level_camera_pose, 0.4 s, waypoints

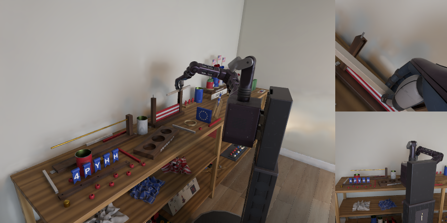R 95 419 1501, -3 100 2, -83 -4 55, 8, tips 12 29 104, 17 50 106, 3 50 105, -10 49 102, -23 46 92. Base. Camera 701, 1 37 93, 100 -3 0
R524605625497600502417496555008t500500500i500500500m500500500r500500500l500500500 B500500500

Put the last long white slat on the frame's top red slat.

R523605624497600502417496555000t499509497i500494498m500498499r499498499 B496493495
